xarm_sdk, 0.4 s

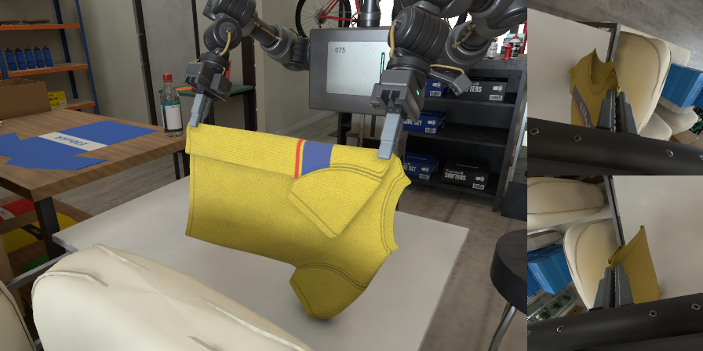R 733 -148 356, 51 -2 -86, -86 2 -51, 4. L 749 285 358, 52 -1 -86, 86 -3 52, 4. Base. Camera 1351 452 560, -77 -52 -37, -55 83 -3
right.set_servo_cartesian([732.5, -147.6, 356.2, -149.2, -0.2, -91.7])
right.set_gripper_position(28)
left.set_servo_cartesian([749.3, 285.4, 357.7, 148.9, -0.1, 88.3])
left.set_gripper_position(29)
base.move(0.0, 0.0, 0.0)

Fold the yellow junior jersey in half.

right.set_servo_cartesian([688.8, -146.7, 341.3, -150.8, -0.3, -91.8])
right.set_gripper_position(40)
left.set_servo_cartesian([705.0, 286.9, 341.9, 150.5, 0.0, 88.4])
left.set_gripper_position(18)
base.move(0.1, 0.0, 0.0)
